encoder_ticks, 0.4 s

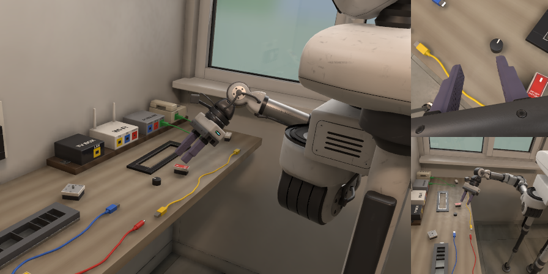R joints 99 85 -76 121 -63 70 -36, 637 -144 98, 38 56 -74, 82 -57 0, 42. Torso joints 512. Base. Camera 78 659 519, 49 -80 -35, -83 -55 8
3179,3010,1186,3421,1331,2841,1642,42,512,0,0,2048

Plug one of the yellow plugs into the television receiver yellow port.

3158,2993,1168,3546,1341,2840,1632,42,513,0,0,2048
